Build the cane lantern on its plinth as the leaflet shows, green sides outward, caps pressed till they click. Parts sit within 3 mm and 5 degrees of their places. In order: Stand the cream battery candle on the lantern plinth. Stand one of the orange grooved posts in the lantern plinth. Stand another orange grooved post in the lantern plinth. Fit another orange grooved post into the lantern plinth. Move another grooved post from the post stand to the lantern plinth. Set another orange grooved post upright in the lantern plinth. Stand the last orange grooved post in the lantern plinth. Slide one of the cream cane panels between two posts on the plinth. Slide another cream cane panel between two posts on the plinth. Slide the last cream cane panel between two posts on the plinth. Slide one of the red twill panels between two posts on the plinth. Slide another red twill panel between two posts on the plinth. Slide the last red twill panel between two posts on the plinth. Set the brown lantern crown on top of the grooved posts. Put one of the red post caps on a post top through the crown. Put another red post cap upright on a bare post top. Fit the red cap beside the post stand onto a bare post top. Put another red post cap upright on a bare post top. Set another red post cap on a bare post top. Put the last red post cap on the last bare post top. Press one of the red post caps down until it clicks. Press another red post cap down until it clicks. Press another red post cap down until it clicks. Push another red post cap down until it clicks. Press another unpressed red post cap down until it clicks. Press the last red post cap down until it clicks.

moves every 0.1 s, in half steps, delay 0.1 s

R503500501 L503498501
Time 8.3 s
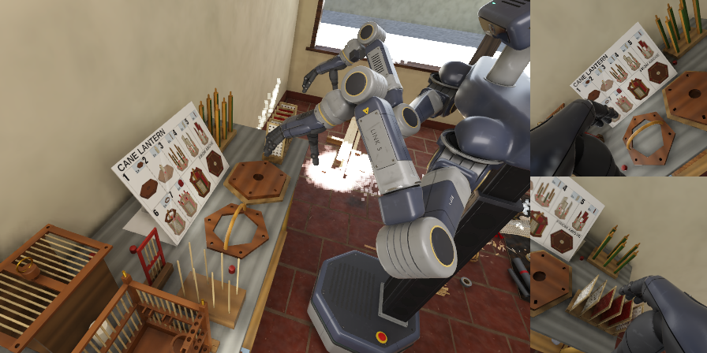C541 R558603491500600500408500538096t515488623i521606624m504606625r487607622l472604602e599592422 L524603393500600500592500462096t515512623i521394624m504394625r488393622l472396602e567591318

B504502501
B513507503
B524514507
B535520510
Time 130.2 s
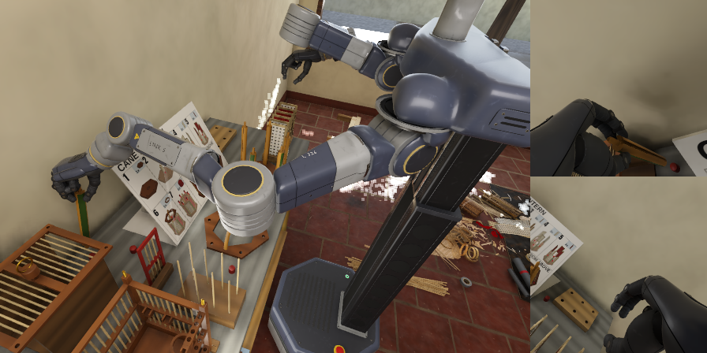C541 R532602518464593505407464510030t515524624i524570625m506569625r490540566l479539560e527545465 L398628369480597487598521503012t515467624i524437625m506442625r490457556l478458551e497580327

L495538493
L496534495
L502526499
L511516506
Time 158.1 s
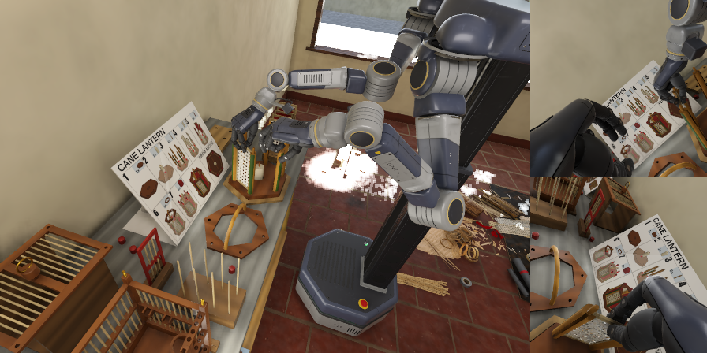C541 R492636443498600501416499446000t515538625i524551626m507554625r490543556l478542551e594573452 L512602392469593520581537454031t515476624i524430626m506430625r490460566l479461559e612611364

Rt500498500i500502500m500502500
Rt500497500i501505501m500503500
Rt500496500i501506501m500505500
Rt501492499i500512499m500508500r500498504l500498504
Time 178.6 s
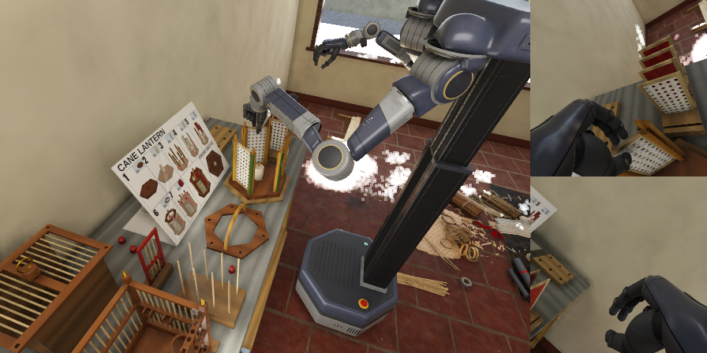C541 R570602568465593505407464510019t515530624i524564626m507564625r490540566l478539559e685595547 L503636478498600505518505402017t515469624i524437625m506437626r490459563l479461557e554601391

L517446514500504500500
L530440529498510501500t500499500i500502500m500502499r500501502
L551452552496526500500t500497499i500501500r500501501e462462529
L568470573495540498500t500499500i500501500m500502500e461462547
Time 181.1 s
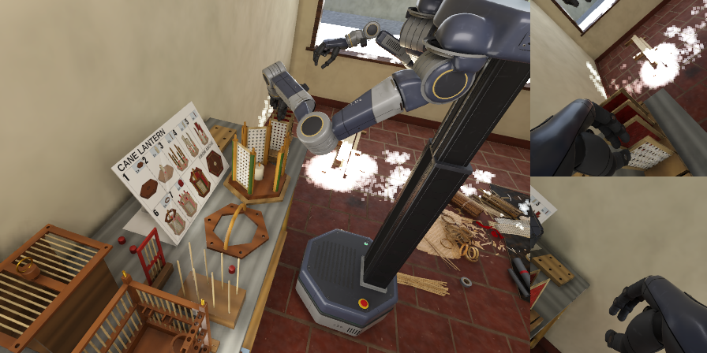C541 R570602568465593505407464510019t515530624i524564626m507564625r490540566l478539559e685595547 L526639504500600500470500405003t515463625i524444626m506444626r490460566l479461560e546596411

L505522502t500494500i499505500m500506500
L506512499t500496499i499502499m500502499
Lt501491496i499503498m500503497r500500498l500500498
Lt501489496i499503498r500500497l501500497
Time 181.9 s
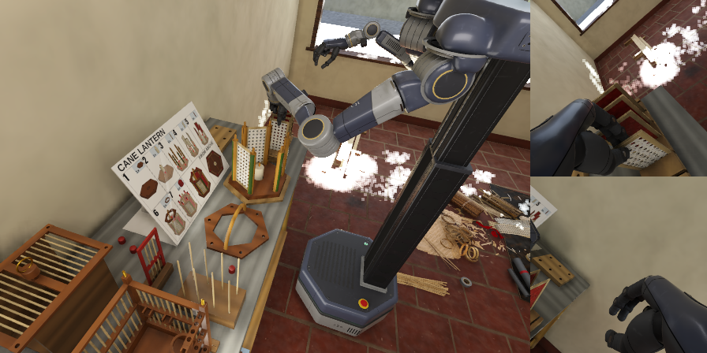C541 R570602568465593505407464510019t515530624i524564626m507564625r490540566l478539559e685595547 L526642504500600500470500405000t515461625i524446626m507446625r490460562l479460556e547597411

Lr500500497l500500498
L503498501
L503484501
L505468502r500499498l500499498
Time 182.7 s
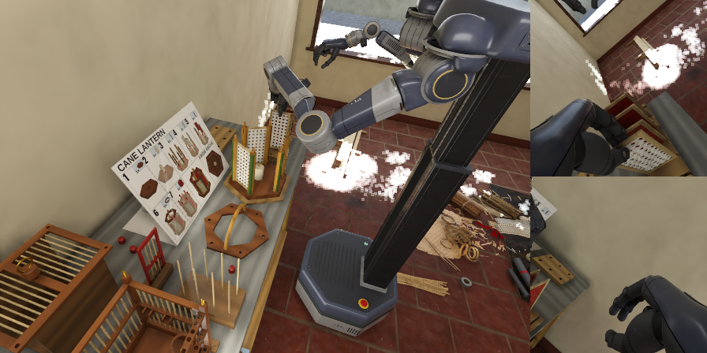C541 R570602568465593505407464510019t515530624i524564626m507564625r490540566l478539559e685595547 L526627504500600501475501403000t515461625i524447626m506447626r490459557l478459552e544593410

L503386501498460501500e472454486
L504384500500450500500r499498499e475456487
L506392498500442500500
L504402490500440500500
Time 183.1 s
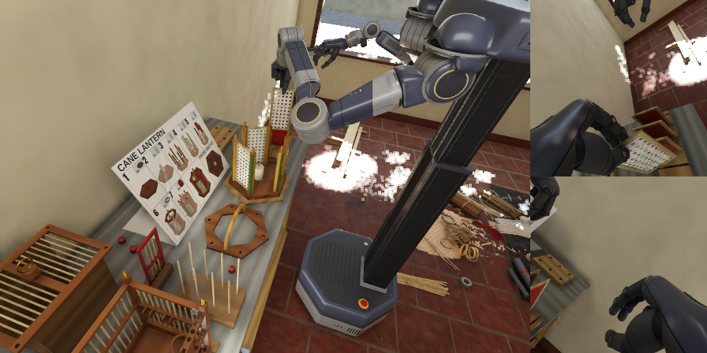C541 R570602567465593505407464510019t515530624i524564626m507564625r490540566l478539559e685595547 L526602503499600501511501401000t515461625i524447626m506447626r490457556l478458551e539582409

L505414476500438500500
L506426463500438500500
L506440447500438500500
L507454434498438501500e493476462
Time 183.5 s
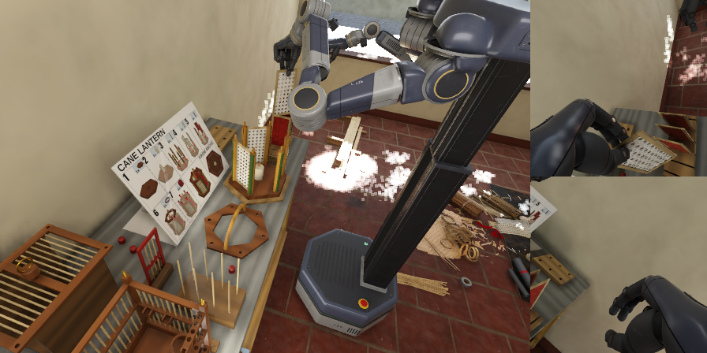C541 R570602568465593505407464510019t515530624i524564626m507564625r490540566l478539559e685595547 L526587496499600502550502413000t515461625i524447626m506447626r489457556l478458551e536576409

L504470418498438501500e498486449
L505484404498438501500e501486430
L507494393497442499500e503466394
L508502386497450499500e513444366
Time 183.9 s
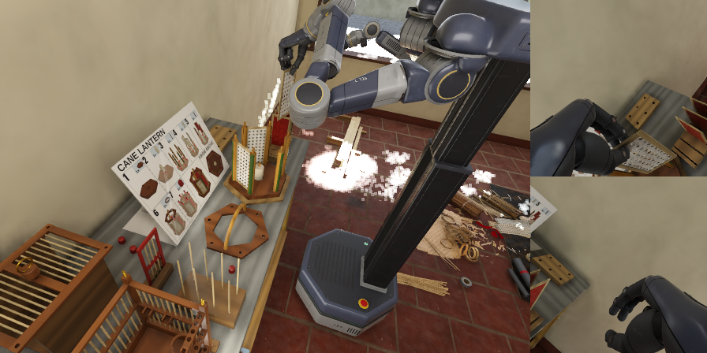C541 R570602568465593505407464510019t515530624i524564626m507564625r490540566l478539559e685595547 L526580474497600501586503449000t515461625i524447626m506447626r489457556l478458551e534567397

L507506395497462499500e526442363
L509510414497472497500e536454374
L508516442497484497500e537482408
L507520471499494498500e533518434
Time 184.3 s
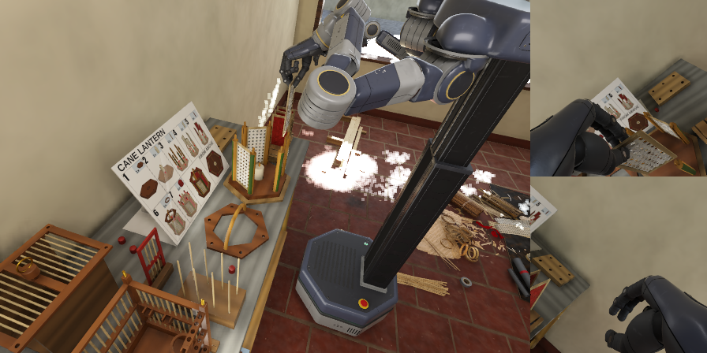C541 R570601567464593505407464510019t515530624i524564626m507564625r490540566l478539559e685595547 L526582455497600500595503469000t515461625i524447626m506447626r489457556l478458551e537556380

L507514491499498498500
hold
hold
hold
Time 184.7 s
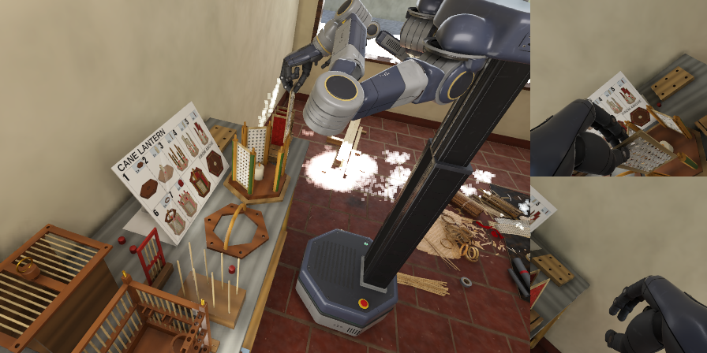C541 R569602568465593505407464510019t515530624i524564626m507564625r490540566l478539559e685595547 L526584452497600500596502470000t515461625i524447626m506447626r489457556l478458551e539556375

hold
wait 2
L507502506
hold
L507500506
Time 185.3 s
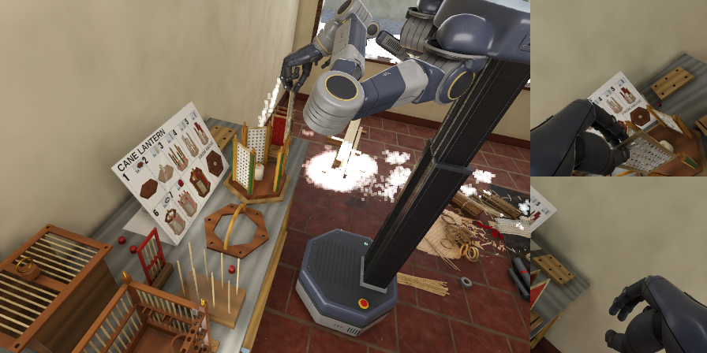C541 R570602568465593505407464510019t515530624i524564626m507564625r490540566l478539559e685595547 L527584452497600500596502470000t515461625i524447626m506447626r489457556l478458551e539556375

hold
hold
L503500503
L502502504
L502506504
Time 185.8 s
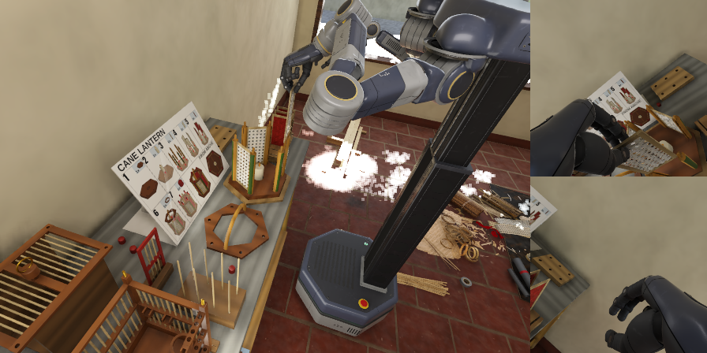C541 R570602568465593505407464510019t515530624i524564626m507564625r490540566l478539559e685595547 L527584452497600499595502470000t515461625i524447626m506447626r489457556l478458551e539556375

L504508505
L506512504
L507516506
L506518504t502489497i499504499
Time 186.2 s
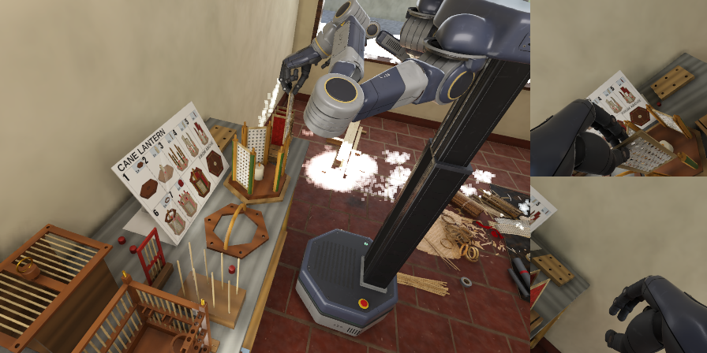C541 R570602568465593505407464510019t515530624i524564626m507564625r490540566l478539559e685595547 L526586452498600500596502470000t515461625i524447626m506447626r489457556l478458551e540558374

L506518504
L506516504
L507514506
hold
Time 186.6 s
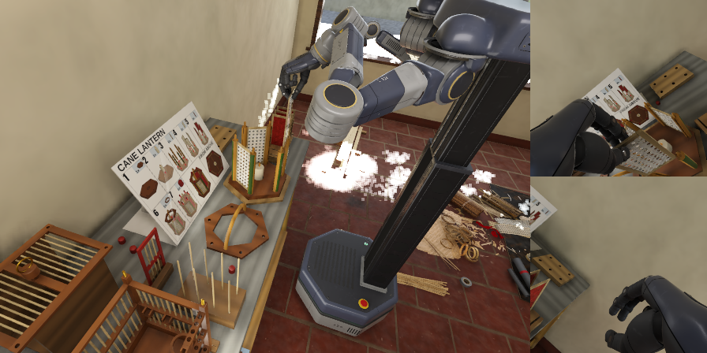C541 R570602567465593505407464510019t515530624i524564626m507564625r490540566l478539559e685595547 L526590452498600499596502470000t515461625i524446626m506447626r489457556l478458551e541560374

hold
hold
L506490504
L506478504
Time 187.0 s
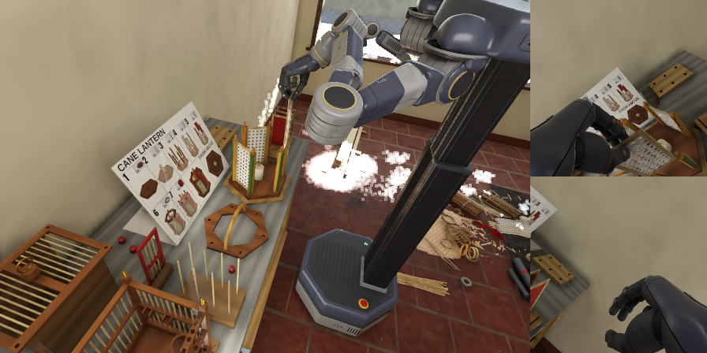C541 R570602568465593505407464510019t515530624i524564626m507564625r490540566l478539559e685595547 L526590452498600500596502470000t515461625i524446626m506447626r489457556l478458551e540560374

L506474504
L506476504e512494477
L504484505
hold
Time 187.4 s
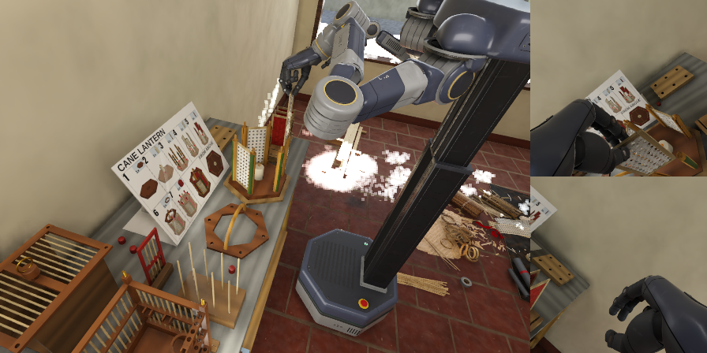C541 R570602568465593505407464509019t515530624i524564626m507564625r490540566l478539559e685595547 L526585452497600499596502470000t515461625i524446626m506447626r489457556l478458551e540556374

hold
hold
L510502502503504503500
L511502500508508503500
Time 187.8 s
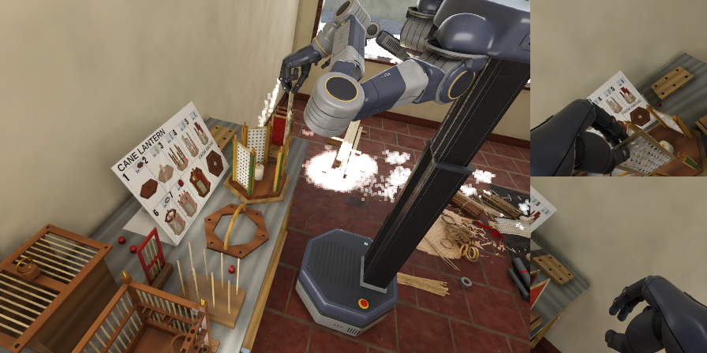C541 R570602568465593505407464510019t515530624i524564626m507564625r490540566l478539559e685595547 L526585452497600501595503469000t515461625i524446626m506447626r489457556l478458551e540557373

L509502501505506502500
L507502501
L507508506500500500500
L505514507
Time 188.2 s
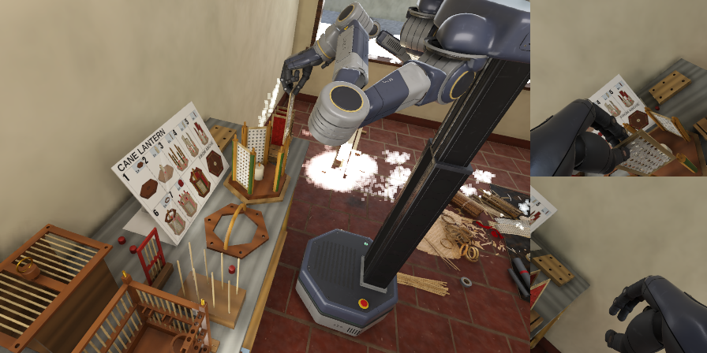C541 R570602567465593505407464510019t515530624i524564626m507564625r490540566l478539559e685595547 L527586452495600503594505467000t515461625i524446626m506447626r489457556l478458551e542559371

L507518506
L506518504
L506516504
L506514504
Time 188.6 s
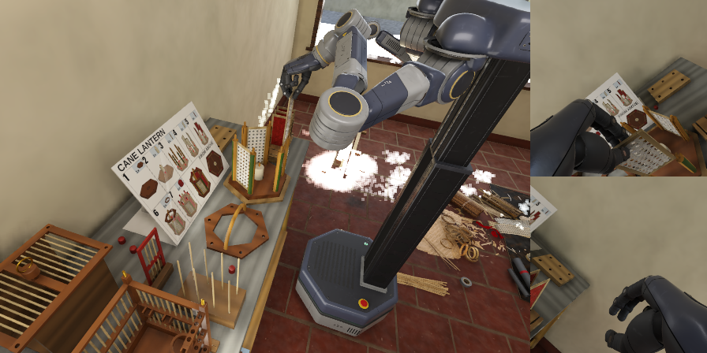C541 R570602568465593505407464510019t515530624i524564626m507564625r490540566l478539559e685595547 L527590452496600504594505467000t515461625i524446626m506447626r489457556l478458551e543562370

hold
hold
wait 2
L506502504
L504506505
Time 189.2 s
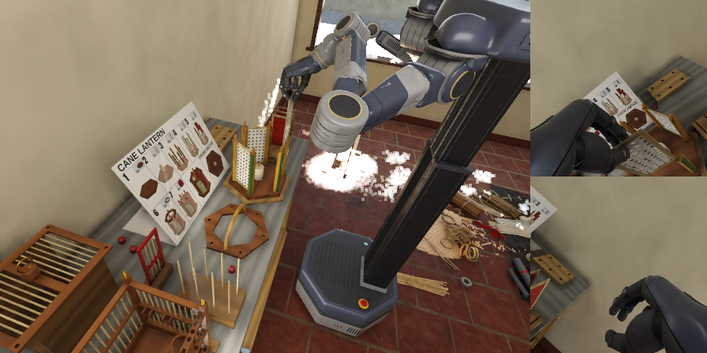C541 R570602568465593505407464510019t515530624i524564626m507564625r490540566l478539559e685595547 L527591452495600504594505467000t515461625i524446626m506447626r489457556l478458551e543563370

L504508505
L506508504
hold
hold
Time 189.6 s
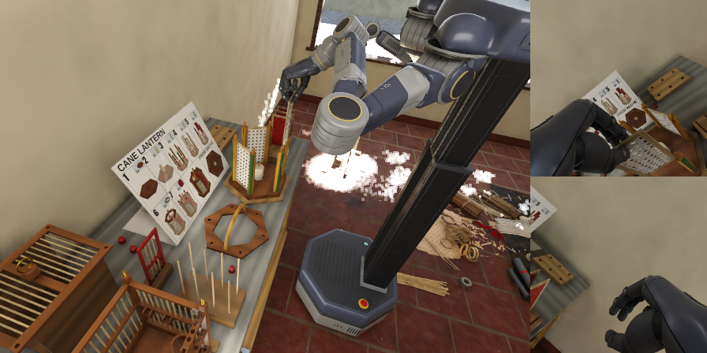C541 R570602568465593505407464510019t515530624i524564626m507564625r490540566l478539559e685595547 L527592452496600504594505467000t515461625i524446626m506447626r489457556l478458551e543564370

hold
L507526506
L507554506e532540463
L506572504e538546462
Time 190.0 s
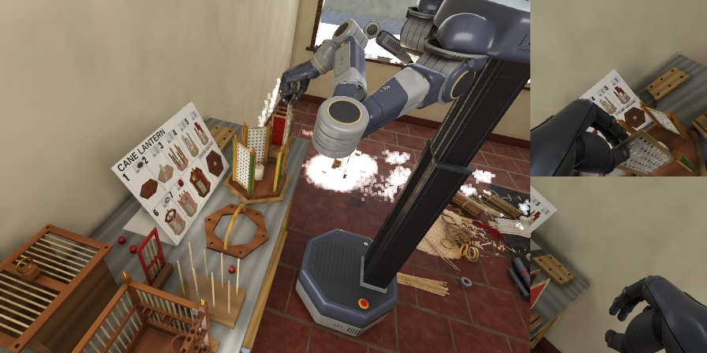C541 R570602568465593505407464510019t515530624i524564626m507564625r490540566l478539559e685595547 L527598452496600504594505467000t515461625i524446626m506447626r489457556l478458551e545567369

L506578504e541550463
L506582504e542550467
L506584504e544546466
L506584504e543540469
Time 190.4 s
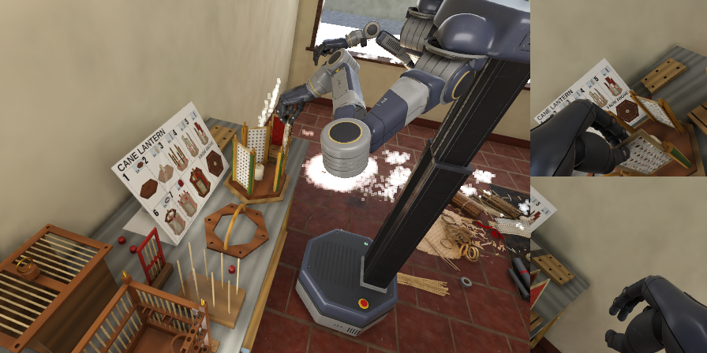C541 R570602567465593505407464510019t515530624i524564626m507564625r490540566l478539559e685595547 L527613452496600504594505467000t515461625i524446626m506447626r489457556l478458551e549575367

L504582505e538534473
L503576503t500489496i499505498e537530475
L505568502e532522478
L505550502
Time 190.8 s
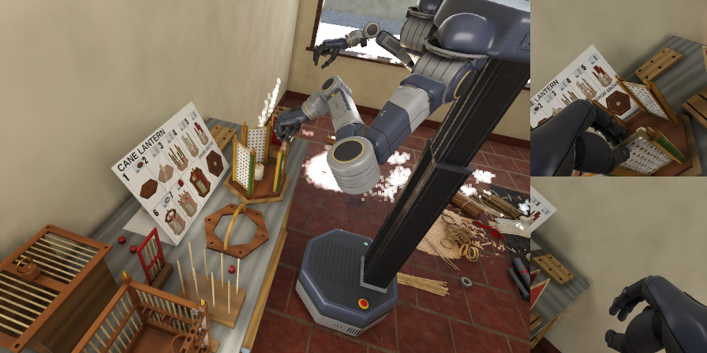C541 R570602568465593505407464510019t515530624i524564626m507564625r490540566l478539559e685595547 L527630452496600504594505467000t515461625i524446626m506447626r489457556l478458551e555584365

L506530504t501492497i499504499m500504498
L506516504t500497499i500501499m500501499
L503508503t500501500i500499500m500499500
L503504503t500502500i500498500m500498500
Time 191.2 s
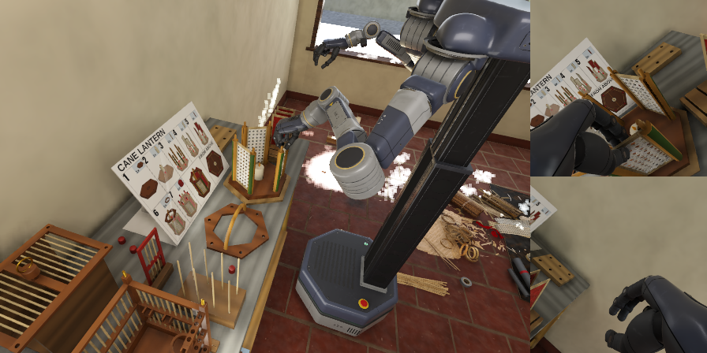C541 R570602568465593505407464510019t515530624i524564626m507564625r490540566l478539559e685595547 L527636452496600504594505467001t515462625i524445626m506446626r489457556l478458551e558587364

Lt500503500i500497500m500497500
Lt500504500i500495500m500496500
Lt500507500i500492500m500492500r500502504l501502503
Ll500501503
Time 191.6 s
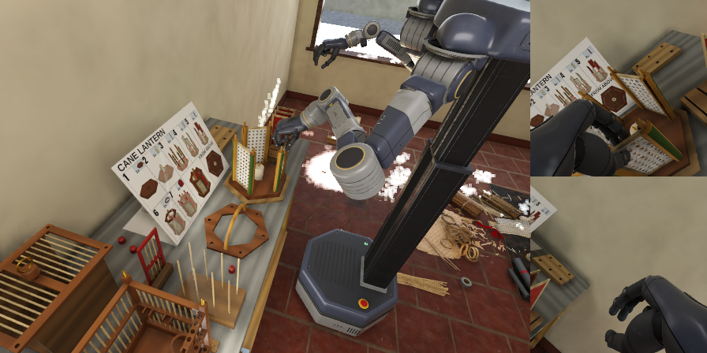C541 R570602568465593505407464510019t515530624i524564626m507564625r490540566l478539559e685595547 L527636452496600504594505467011t515467625i524440626m506441626r490458557l478459552e558587364

Lt500503500r500502507l500502505
Lr500500504
L506498504r500500504l500500503
L506478504l501500502
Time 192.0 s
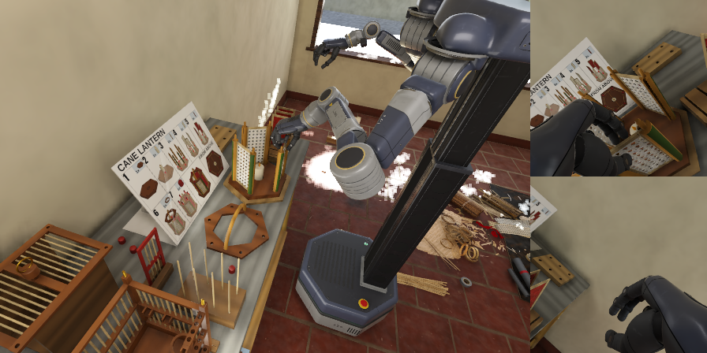C541 R570602568465593505407464510019t515530624i524564626m507564625r490540566l478539559e685595547 L527636452496600504594505467018t515470625i524436626m506436626r490459563l478460557e558587364

L506458508500502500500t500497499i500502499m500502499r500501503l501500503
L508444529500508500500t500498500r500500502l501500501e474468505
L509440557498518501500i500502500m500502500r500500501l500500501e456464525
L512450590498532501500e448464546
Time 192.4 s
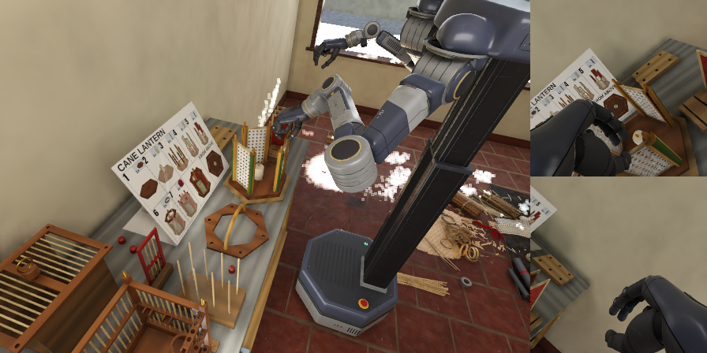C541 R570602567465593505407464510019t515530624i524564626m507564625r490540566l478539559e685595547 L527626456496600504593506463015t515468625i524438625m506438625r490460566l479460559e554584366

L515462611497544499500e448464557
L515470613497554499500e459464548
L516476604499562498500e472464536
L513486592499564498500e479468526
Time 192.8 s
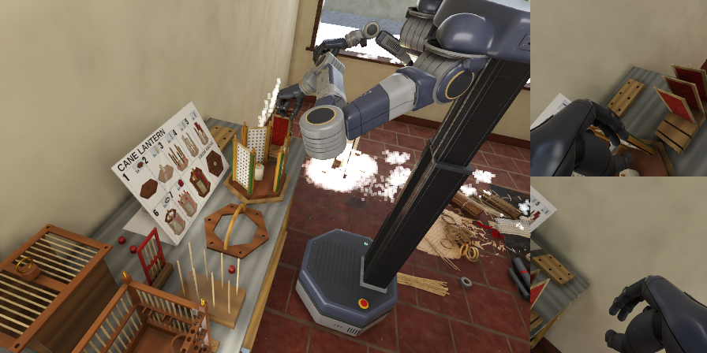C541 R569602568465593505407464510019t515530624i524564626m507564625r490540566l478539559e685595547 L529618478498600503574504433014t515468625i524439626m506439626r490460566l478461559e541576382

L513494586500562500500e483474527
L511500582500562500500
L511508582498564501500
L511516587498564501500
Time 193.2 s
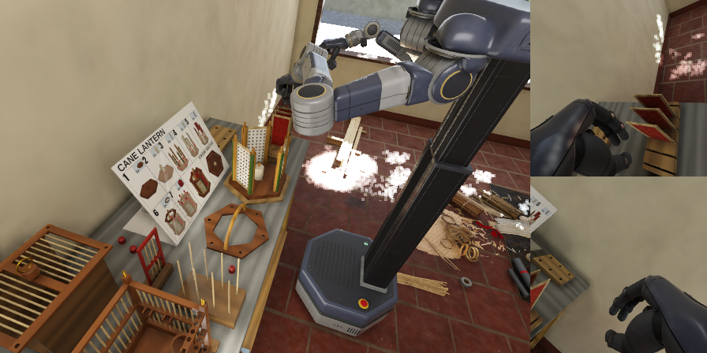C541 R570602567465593505407464510019t515530624i524564626m507564625r490540566l478539559e685595547 L532617499500600502529502404014t515468625i524439626m506439626r490460566l478461559e534568397

L511522593500562500500
L513532601500560500500
L515540607498554501500
L513542597499542503500e524524603
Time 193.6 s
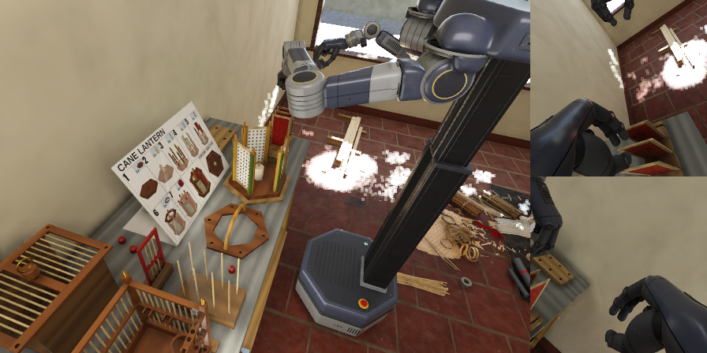C541 R569602567465593505407464510019t515530624i524564626m507564625r490540566l478539559e685595547 L534622521501600500484500401014t515468625i524439626m506439626r490460566l478461559e535570421

L511540578501530502500e526518582
L508538544501516502500
L504536516
L500522500
